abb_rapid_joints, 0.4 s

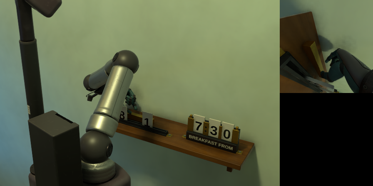R joints -24 54 43 85 86 -87 -114, 524 291 46, 17 -73 -67, 97 22 0, 20, tips 15 23 124, 15 72 125, 6 43 74, -10 40 66, -21 39 60. Torso joints 743. Camera -673 -927 935, 65 63 -43, 70 -71 0
MoveAbsJ [-24.1,53.9,43.1,85.3,86.0,-87.4,-114.0], vmax, fine, tool0;
g_MoveTo 19.7;
Set_thumb [15.1,22.8,124.2];
Set_index [14.9,71.5,125.2];
Set_middle [6.4,43.4,73.8];
Set_ring [-9.8,40.3,65.8];
Set_little [-21.1,38.7,60.0];
Set_torso [742.7];

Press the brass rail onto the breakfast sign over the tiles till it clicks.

MoveAbsJ [-24.6,55.9,42.2,85.3,84.9,-86.7,-112.2], vmax, fine, tool0;
g_MoveTo 19.6;
Set_thumb [15.0,22.4,124.1];
Set_index [15.2,71.5,124.7];
Set_middle [6.3,43.3,73.7];
Set_ring [-9.8,40.4,65.6];
Set_little [-20.8,38.6,60.0];
